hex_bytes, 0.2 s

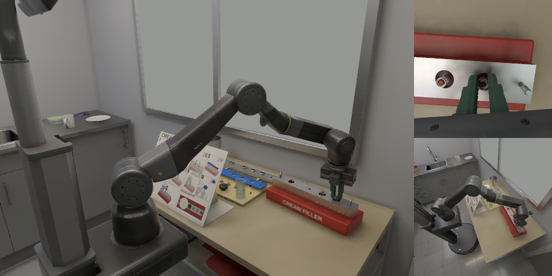R 473 553 948, 13 98 15, 75 0 -67, 13. Base. Camera 665, -1 32 95, 100 2 0

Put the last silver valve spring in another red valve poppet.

7FA80A81C8067F9801C40800800800
